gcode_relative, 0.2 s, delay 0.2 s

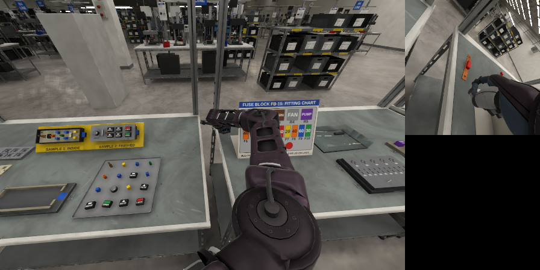R 413 -599 48, -21 2 -98, 15 -99 -5, 0, tips 28 65 79, 24 93 102, 4 34 54, -8 32 49, -19 31 45. Base. Head -49 41. Camera 107 -67 587, 50 -56 -66, -75 -66 0

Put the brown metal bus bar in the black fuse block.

G91 G1 X4.1 Y-5.7 Z-2.7 A-0.2 B0.4 C0.8 S0.0
